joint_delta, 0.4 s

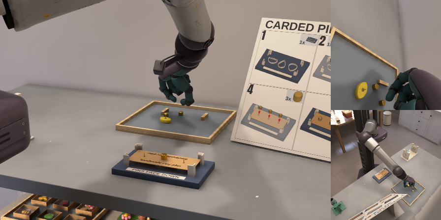R joints 45 76 51 68 -20 29 -89, 710 -116 52, 31 -16 -94, 46 89 0, 10, tips 18 29 106, 18 65 108, 6 43 74, -10 40 66, -21 40 59. Torso joints 781. Base. Camera -420 -531 426, 88 36 -31, 37 -93 0

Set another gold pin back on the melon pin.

R422560494365499530497501t500500500i500501500m500500500r500500500l500500500
